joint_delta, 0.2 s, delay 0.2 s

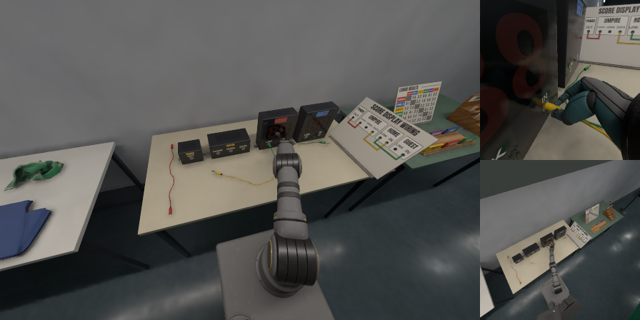R joints 20 77 -11 52 95 -11 -15, 681 -323 51, 70 4 -71, 6 -100 0, 0, tips 10 31 103, 13 49 104, 6 38 53. Torso joints 589. Base. Head -14 49. Camera 12 140 758, 64 -16 -75, -24 -97 0

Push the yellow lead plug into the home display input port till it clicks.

R513517533467526487444499t506530483i506471483m500500500 B500500500 E501500
